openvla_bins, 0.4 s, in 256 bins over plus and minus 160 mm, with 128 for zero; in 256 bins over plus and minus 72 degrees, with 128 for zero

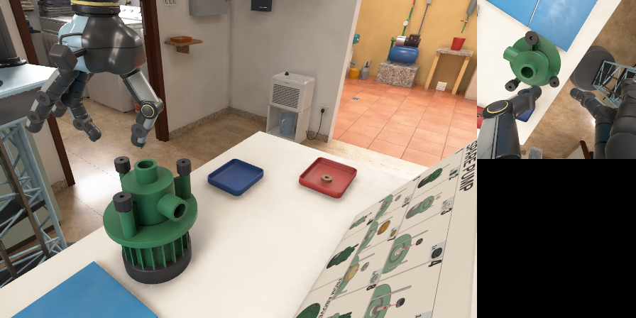R -204 -46 489, -8 85 51, -99 -14 9, 54, tips 0 -41 176, 30 118 162, 0 37 178, -30 120 161. Base. Camera 467, 3 -86 -51

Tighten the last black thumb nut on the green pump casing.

125 72 91 127 129 125 136 128 121 128 128 130 127 128 135 128 128 129 127 128 128 128
